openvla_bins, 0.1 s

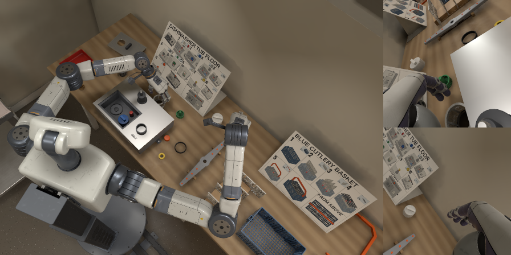R 151 12 1213, -8 41 91, 37 -83 41, 96, tips 15 -12 123, 21 106 124, 4 106 125, -13 107 122, -28 104 102. L -169 -158 1593, -8 41 91, -82 -54 17, 72, tips 15 -3 124, 23 -90 125, 6 -90 126, -10 -40 66, -21 -39 60. Base. Camera 1478, 8 -41 -91

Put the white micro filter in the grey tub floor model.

128 128 128 128 128 128 255 128 128 128 128 128 128 128 128 128 128 128 128 128 128 128 127 131 135 128 128 128 191 128 128 128 128 128 128 128 128 128 128 128 128 128 128 128 128 128 128
